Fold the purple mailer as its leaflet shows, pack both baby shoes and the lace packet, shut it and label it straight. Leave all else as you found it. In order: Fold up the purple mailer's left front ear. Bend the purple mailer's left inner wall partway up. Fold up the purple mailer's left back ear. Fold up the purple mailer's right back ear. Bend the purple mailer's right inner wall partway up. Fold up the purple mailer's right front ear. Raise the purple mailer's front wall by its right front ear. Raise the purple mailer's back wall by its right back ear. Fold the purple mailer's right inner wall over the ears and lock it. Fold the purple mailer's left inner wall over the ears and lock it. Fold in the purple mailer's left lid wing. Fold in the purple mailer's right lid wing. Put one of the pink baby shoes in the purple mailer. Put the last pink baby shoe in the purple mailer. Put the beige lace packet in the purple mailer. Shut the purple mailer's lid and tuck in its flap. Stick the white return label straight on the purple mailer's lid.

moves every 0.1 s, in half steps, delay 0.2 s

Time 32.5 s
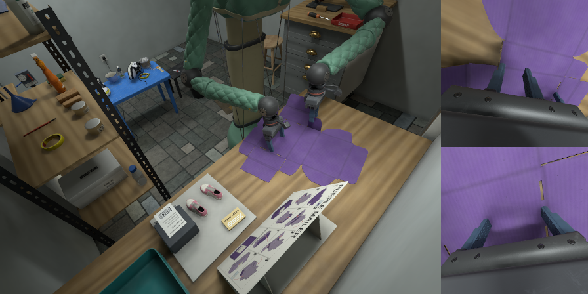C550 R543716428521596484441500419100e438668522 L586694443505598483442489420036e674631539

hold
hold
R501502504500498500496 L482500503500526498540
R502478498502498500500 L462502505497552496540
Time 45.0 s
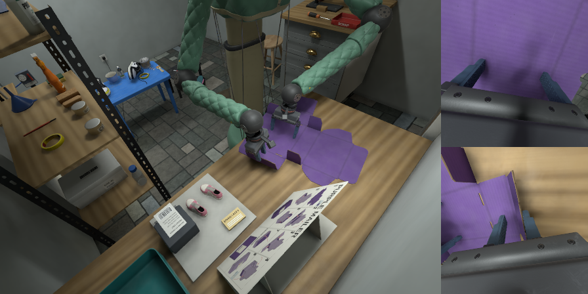C550 R520700399517598500441510420030e435657500 L553716444488598483419500559109e660621518

R500498502500500500496
R500498502500500500496
R502498502500500500496
R502498502500500500496
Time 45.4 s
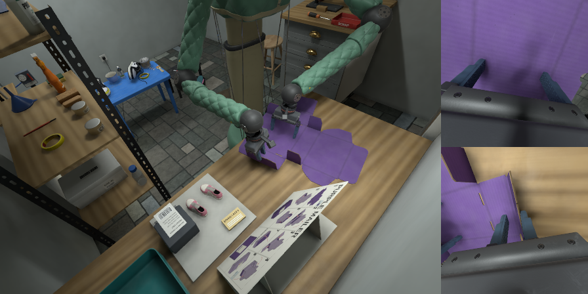C550 R520700399517599500441510420022e435657500 L553716444488598483419500559109e660621518

R501498504500500500496
R501498504500500500496
R500498502500500500496
R502498502500500500496
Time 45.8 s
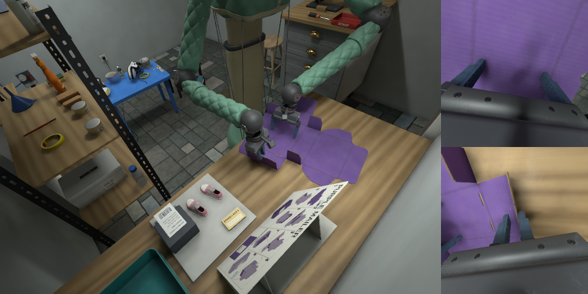C550 R520700399517599500441510420015e435657500 L553716444488598483419500559109e660621518

R502498502500500500496
R500498502500500500497
R500498502
R500498502500500500497
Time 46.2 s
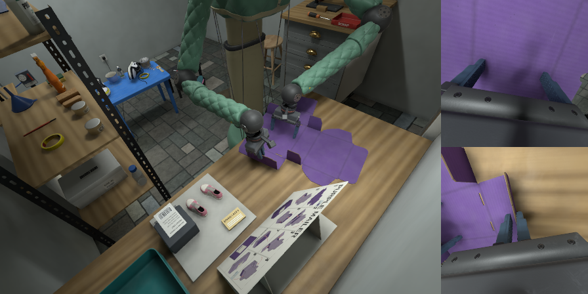C550 R520701399517599500441511420007e435657500 L553716444488598483419500559109e660621518

hold
hold
hold
R503498504500500500497
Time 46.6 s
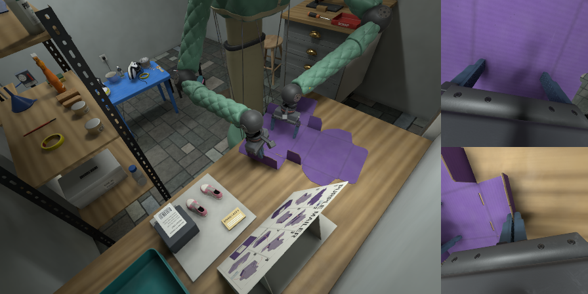C550 R520701399517599500441510420002e435657500 L553716444488598483419500559109e660621518

hold
hold
R503482507500500500505
R508466511
R512454518
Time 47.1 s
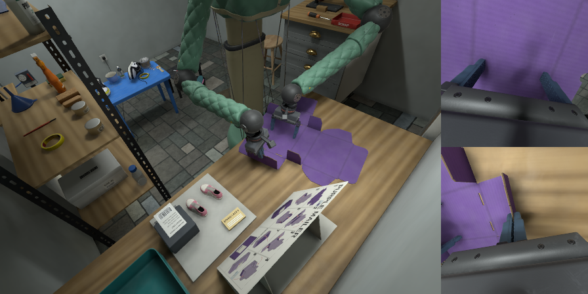C550 R520700399517599500441510420002e435657500 L553716444488598483419500559109e660621518

R517452523
R520456529
R522462530
R514478522
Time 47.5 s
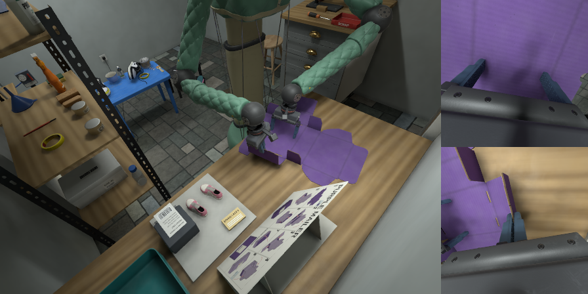C550 R523692403516599499441509420002e434656500 L553716444488598483419500559109e660621518

hold
hold
hold
R500498502500500500500
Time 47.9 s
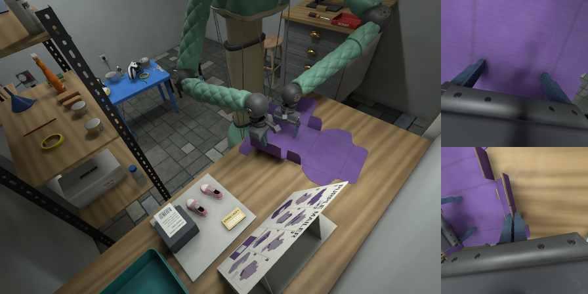C550 R525688405516599499441509420002e434656500 L553716444488598483419500559109e660621518

hold
hold
hold
R500498502500500500500
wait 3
R501496504500500500534
hold
hold
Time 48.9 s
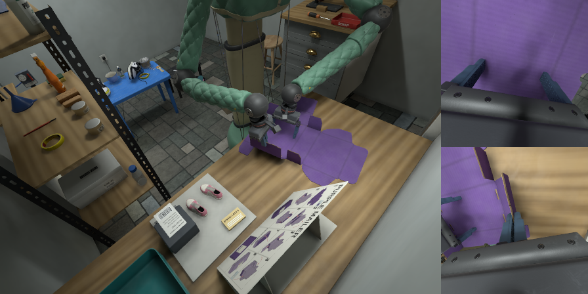C550 R525688405516599499441509419002e434656500 L553716444488598483419500559109e660621518

hold
R495498505502500498500
R465494521504500497500
R436492539
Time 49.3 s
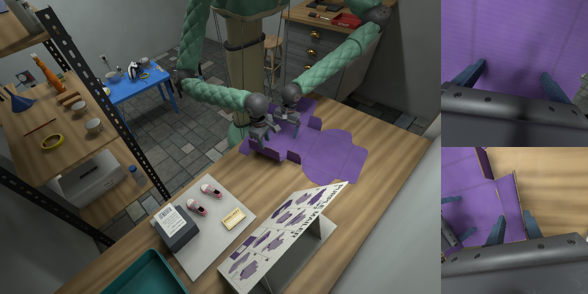C550 R524688406517599499441509419036e434656500 L553716444488598483419500559109e660621518

R422498550
R423510554
R430522550
R446536539
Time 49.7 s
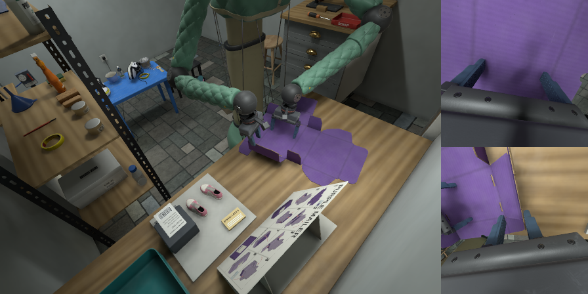C550 R511688414517598500442511420036e419654510 L553716444488598483419500559109e660621518

R468564525e489508537
R489584508
R504590499
R506584497
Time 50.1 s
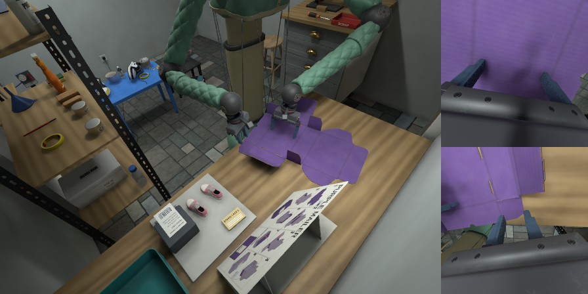C550 R502698420518598501442511419036e415654519 L553716444488598483419500559109e660621518

R504566499
R502542502
R503518506
R506506509
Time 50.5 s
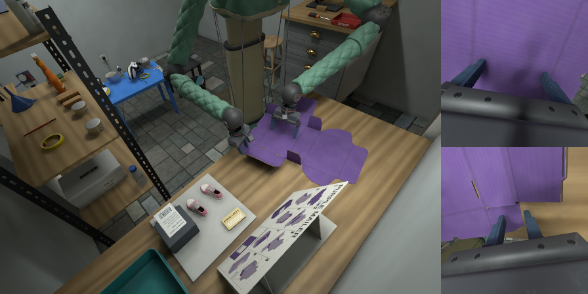C550 R502715420517598501441511420036e418657521 L553716444488598483419500559109e660621518

R509502515
R512502520
R511500516
R508496511
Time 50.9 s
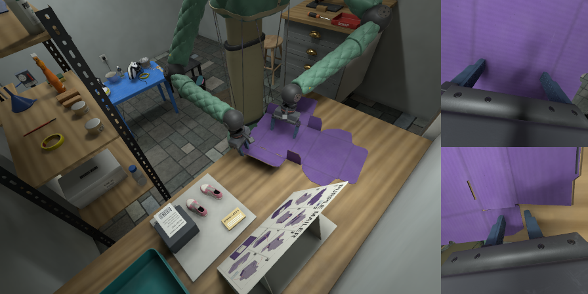C550 R503716421517599500442510419037e418657522 L553716444488598483419500559109e660621518

R508488511
R509478513
R511470514
R511464516
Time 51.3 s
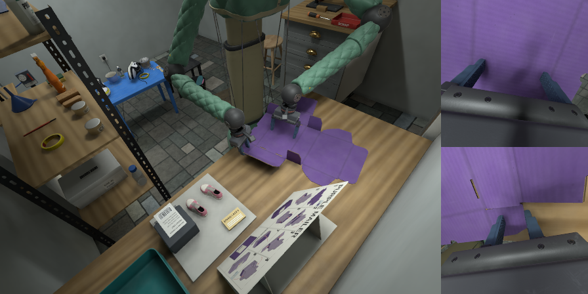C550 R504715421516599499441509420039e417657522 L553716444488598484419500559109e660621518

R516460521
R519460527e506506501
R525462532
R528468537
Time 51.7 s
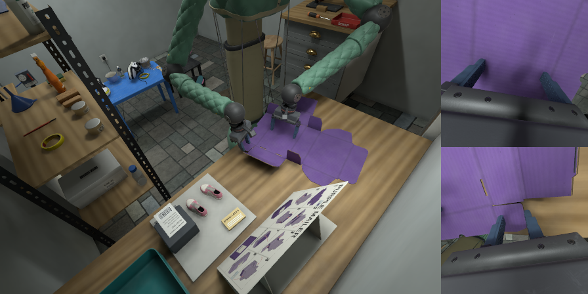C550 R505707423516599499441509420039e416656522 L553716444488598483419500559109e660621518

R533480544
R539494552
R544510561
R547528564
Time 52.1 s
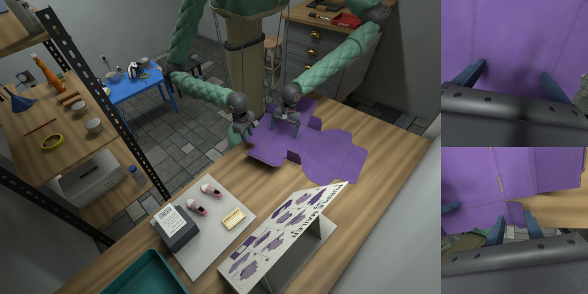C550 R510699430515599499441508420038e416657523 L553716444488598483419500559109e660621518

R547548562
R541564555
R530578541
R516580521
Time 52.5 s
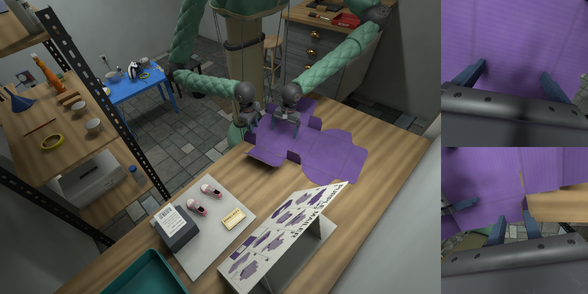C550 R519699442515599499441508420031e419660528 L553716444487598483419500559109e659622518

R511546516e515512524
R507526513
R504510511
R503502507
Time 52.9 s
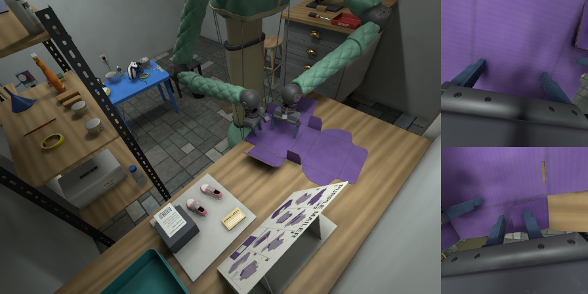C550 R522713446517599501441511420036e422663533 L553716444488598484419500559109e660621518

hold
hold
R474474513502500500463
R443446523
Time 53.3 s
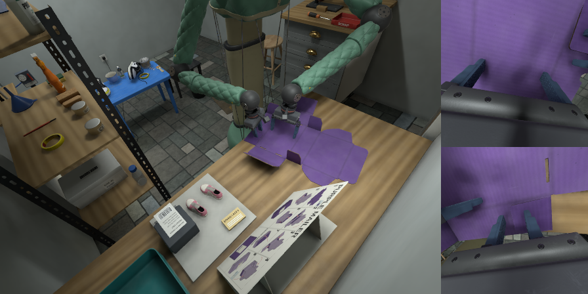C550 R522714447517599500442510419037e422663534 L553716444488598483419500559109e660621518

R419446522
R414466517500496500500
R436482504496478501500
R469492496491456504500e457460470
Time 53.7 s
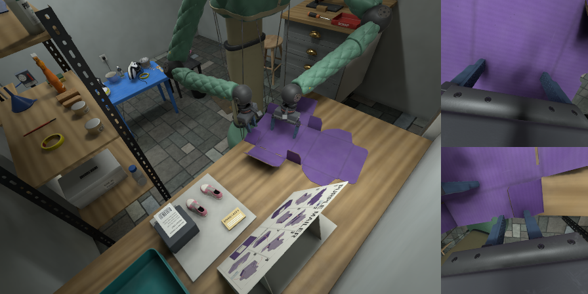C550 R510705450517598501442511419036e408655538 L553716444488598483419500559109e660621518

R490500490489444504500e470464453
R495502487489440504500e473462446
R495500487489438504500e473460446
R494500489489438504500e476460450
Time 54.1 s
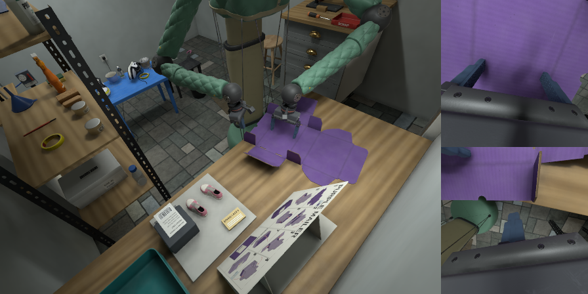C550 R503704449515599500470504405000e399647531 L553716444488598483419500559109e660621518

R494500491489440504500e479464453
R494500491489440504500e481464455
R494500489489438504500e483464456
R495500487489440504500
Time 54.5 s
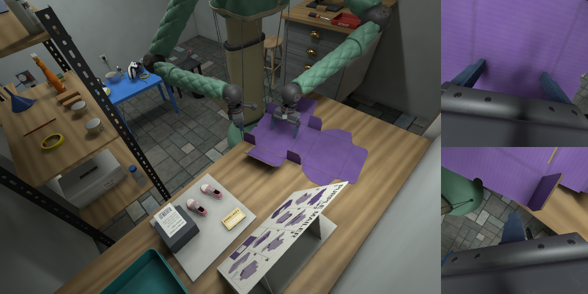C550 R501705446512599498515496401000e393638521 L553716444488598483419500559109e660621518

R495500487489440504500
R496500489489438504500
R496500489488440502500
R496500489488444502500
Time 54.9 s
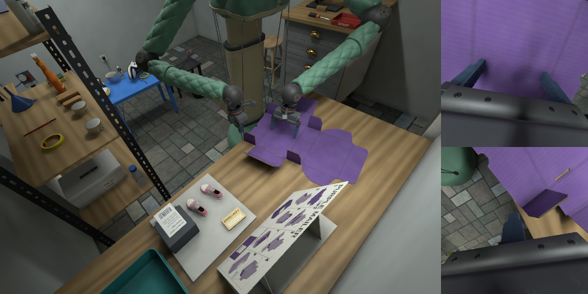C550 R500706443511599495557489418000e390630513 L553716444488598483419500559109e660621518

R508492486493464503500
R520486486
R527476482
R531468482e528520484
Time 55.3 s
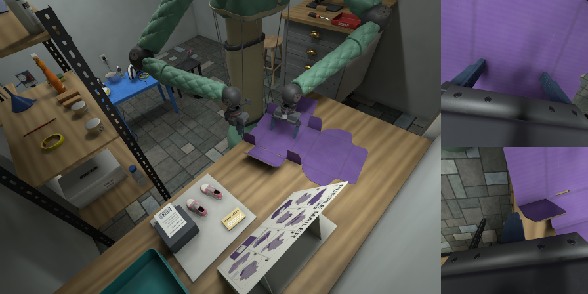C550 R501705440511599492580487442000e389626508 L553716444488598483419500559109e660621518

R538466476500500498500e535526481
R546470473
R552478465
R556488463
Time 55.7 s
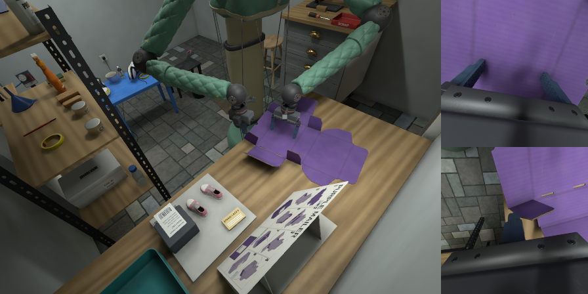C550 R507699436511599492580487442000e395630504 L553716444488598483419500559109e660621518

R558500462
R556512465
R545522471
R540522474
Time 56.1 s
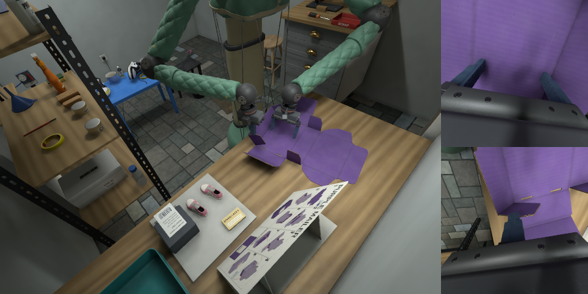C550 R518696428511599492580486442000e406636497 L553716444488598483419500559109e660621518

R549506468
R568488454
R581476445e591528454
R583478445e595526455
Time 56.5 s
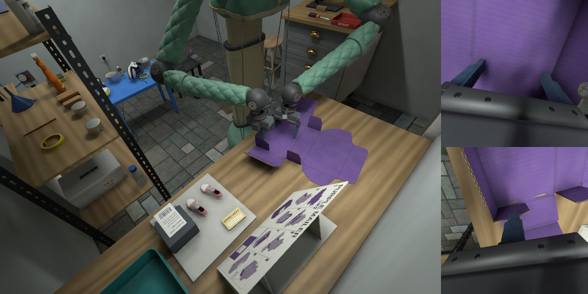C550 R528698420511599492580486442000e418641491 L553716444488598483419500559109e660621518

R583484445
R581488445
R581494445
R579500446
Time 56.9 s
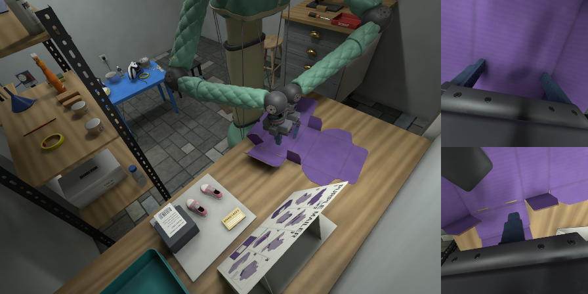C550 R545695408511599492580486442000e437645481 L553716444488598483419500559109e660621518

R579506446
R572514451
R547538468
R520560488
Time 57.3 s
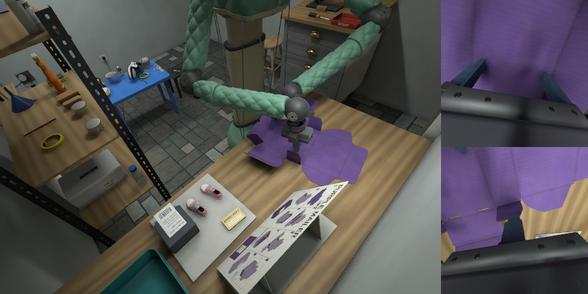C550 R563696394511599492580487442000e455646473 L553716444488598483419500559109e660621518

R495540505498500498500
R481502516495500497500
R474476521495500493500e467508519
R470468524492500489500e458506525
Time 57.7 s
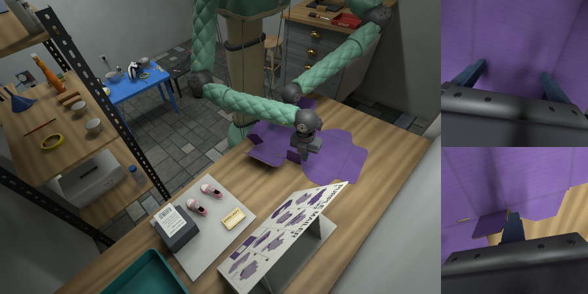C550 R565704393512599492580486442000e456647475 L553716444488598483419500559109e660621518

R463468530491500487500e444504527
R454472534491500487500
R448480539491500487500
R445488539491500487500
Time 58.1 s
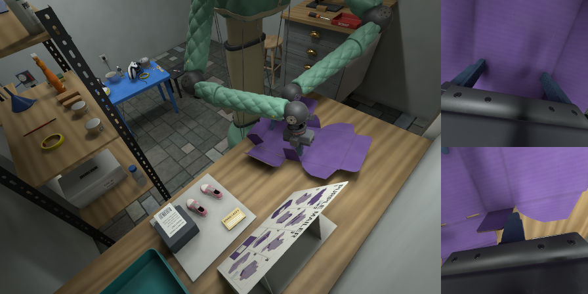C550 R559698398520597485578475443000e443648481 L553716444488598483419500559109e660621518

R443500542491500487500
R445512541491502487500
R454524535491502487500
R467532527494500491500
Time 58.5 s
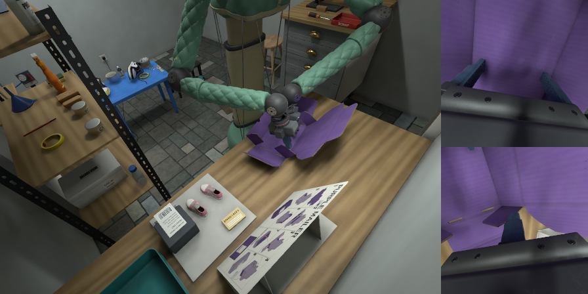C550 R548695406530593478575463446000e425647492 L553716444488598483419500559109e660621518

R481526516497500494500
R495518507500500498500
hold
hold
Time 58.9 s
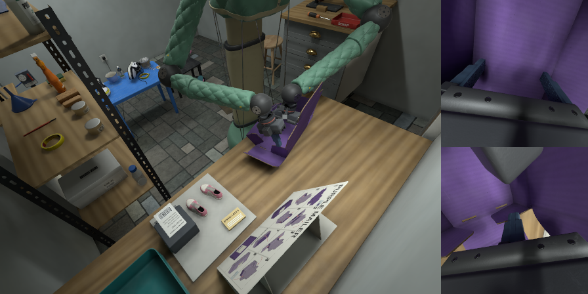C550 R541698411536590473572455447000e418646497 L553716444488598483419500559109e660621518

hold
L500498502500500500463
L501472506
L496436523506500497500
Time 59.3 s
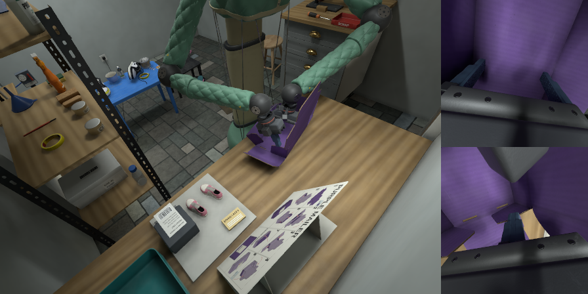C550 R541698411535590474573456447000e418646497 L553716444488598484419500559109e660621518

L494410544511500492500e512458479
L490404555514500489500e507452472
L493414558514500489500e506460476
L494436574511500494500e513478493
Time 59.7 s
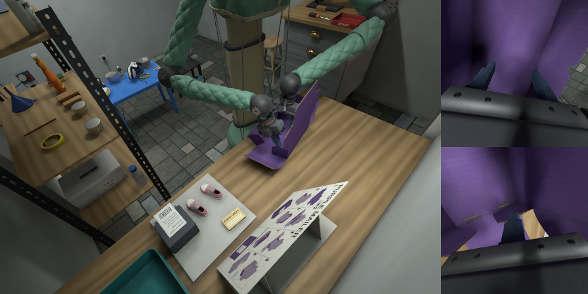C550 R541699410535590474573456447000e418646497 L552701451493599490419500559072e663614515

L498466592
L501486598502500500500
L504494591
L510510563
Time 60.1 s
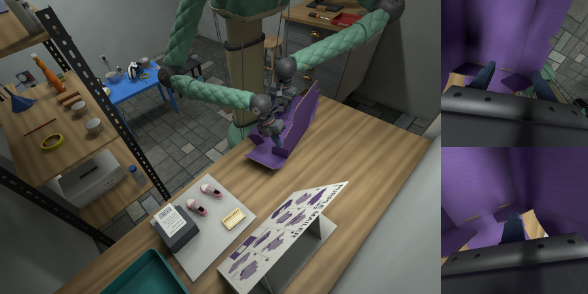C550 R542699410536590474572456447000e418646497 L551692468496600494419500559072e668612517

L519526535
L526526507
L530516488e511492506
L538504476e516482501
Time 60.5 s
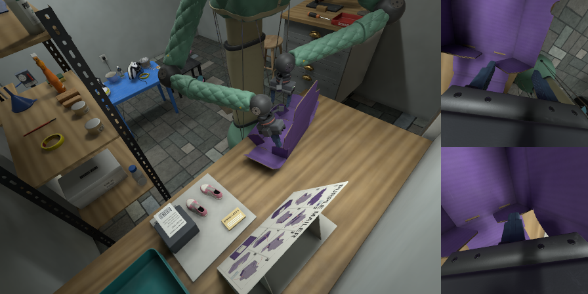C550 R542699410536590474573456447000e418646497 L555696476496600494419500559072e672615522

L545498469
L550504466
L549516468
L535524481
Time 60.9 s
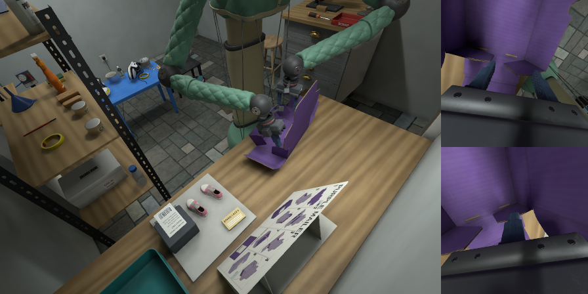C550 R542699410536590474573456447000e419646497 L563696470495600495419499559073e677611524

L519528492
L510530498
L506534501
L501532504
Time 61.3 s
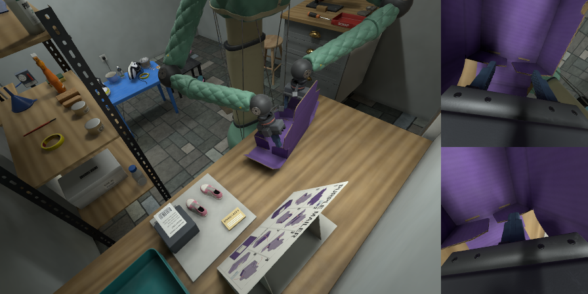C550 R542699410535590474573456447000e418646497 L569698466494600495419498559070e679610525

hold
hold
R500506502
R500502502500500500540
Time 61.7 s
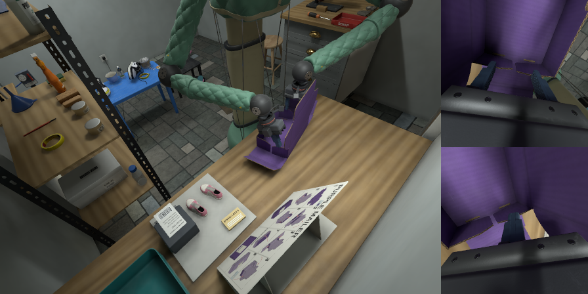C550 R542699410536590474573456447000e419646497 L569700465495600495419499559070e679611525

R500480502500500500540e509502496
R498460498502504500540
R478456480513522491540 L496522509
R456470462525542483536
R446482452532552477500
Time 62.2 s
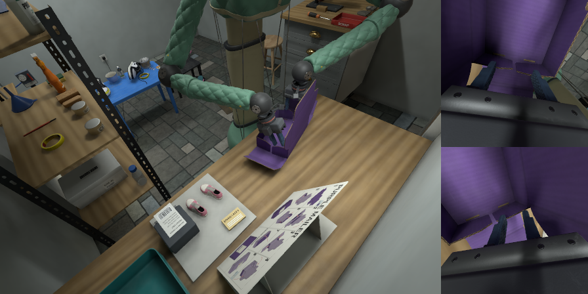C550 R540693409536590475568456441060e418645497 L569700465495600495419499559070e679611525

R445482450534556477500
R447486445532556477500e520518508
R452492442533554479500e529522504
R457502435533554479500
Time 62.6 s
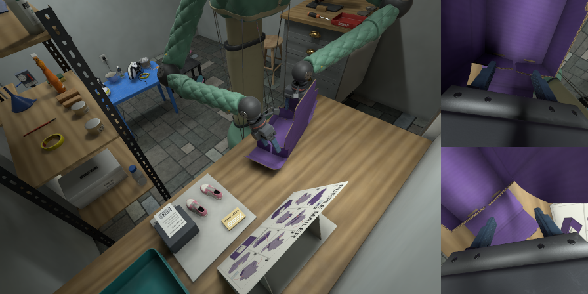C550 R528690397543588481531466411076e418647500 L569700465495600495419499559070e679611525

R458508423532556477500
R462516418530556478500
R462518422531554480500
R466524431531552480500
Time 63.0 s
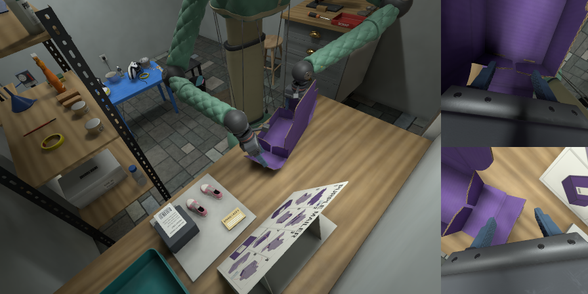C550 R520692384549585483493484401076e425651499 L569700465495600495419499559070e679611525

R469538445529552480500
R479566478527548481500
R489584506525542483500
R506560529518526488500
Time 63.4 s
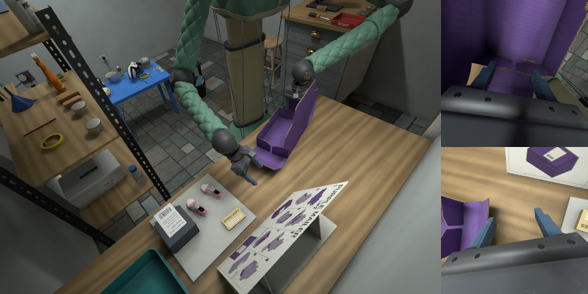C550 R513699370556581482456510411076e434655498 L569700465495600495419499559070e679611525

R522516540511510492500
R532490551520502486500e524514510
R537482554532500477500e532512498
R534482548538500474500e535510489
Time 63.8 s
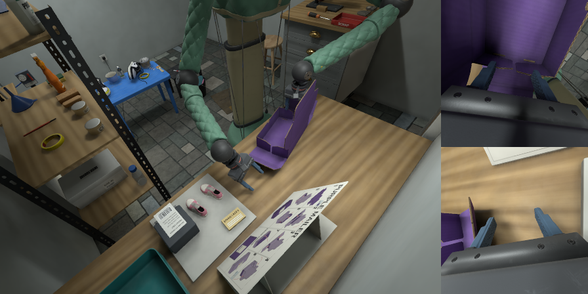C550 R515709376561578483445526421076e438660505 L569700465495600495419499559070e679611525

R528482541538498474500
R526484538536498477500
R526482540534500477500
R535480552532500477500
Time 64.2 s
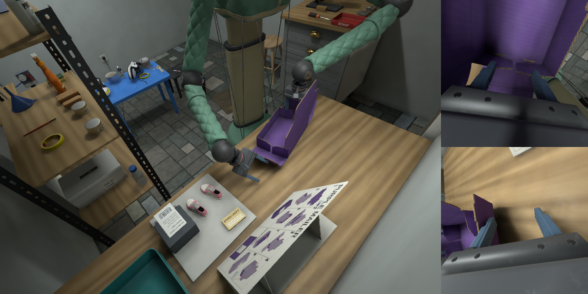C550 R522706386576565506454559434076e443662504 L569700465495600495419499559070e679611525

R545478565529500480500
R543480563516500489500
R540484557
R535490552
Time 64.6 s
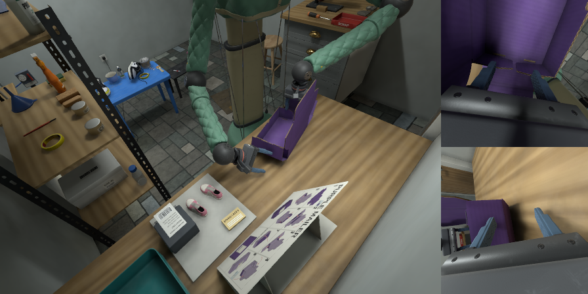C550 R529702396583553516462576447076e446666510 L569700465495600495419499559070e679611525

R532494547
R520498529
R509500513
hold
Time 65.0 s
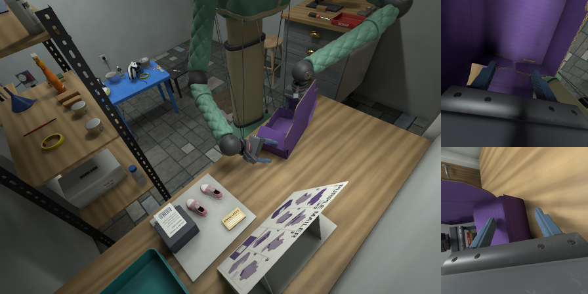C550 R536700406584552517463577448076e446669516 L569700465495600495419499559070e679611525

hold
R503500504498500500474
R506500509
R512494518
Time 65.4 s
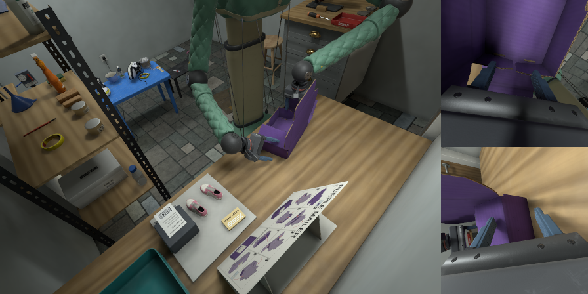C550 R536700406584551517464577448076e446669516 L569700465495600495419499559070e679611525

R517488525
R523490532
R525490536496498503500
R518496527486498511500
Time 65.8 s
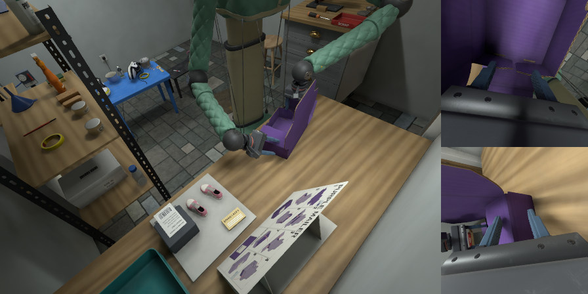C550 R539698411584551517464577448051e446670520 L569700465495600495419499559070e679611525

R511502516473500519500
R506506509468500523500
R503508507467500521500
R503510507468500523500e490500512
